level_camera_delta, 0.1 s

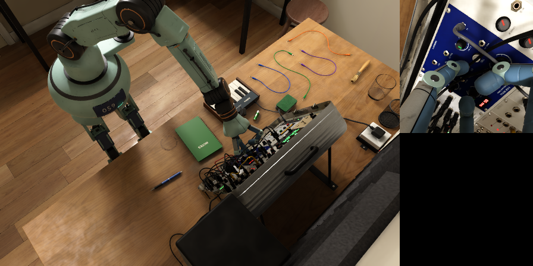R 150 971 481, 47 71 -53, 47 -70 -53, 12, tips 0 -5 149, 16 10 109, -16 10 108. Base. Camera 1099, -2 87 50, 100 3 0

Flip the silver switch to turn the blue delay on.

R494503506499500499504t500516491i501500499m500500500 B500500500
